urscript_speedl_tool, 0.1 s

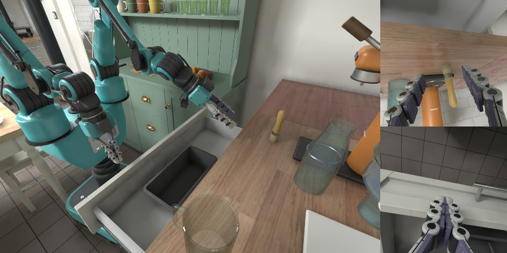R -258 436 440, 20 98 -9, 58 -4 81, 0. L 130 330 521, 75 66 -8, 12 -1 99, 60. Camera 1328, -1 58 82, 100 1 0

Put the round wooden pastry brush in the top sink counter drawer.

speedl(in_tool([0.003, -0.005, 0.167, 0.08, 0.05, -0.01]), a=5) # right
rq_move(254) # right
speedl(in_tool([-0.127, -0.055, 0.127, -0.42, -0.45, -0.30]), a=5) # left
rq_move(123) # left
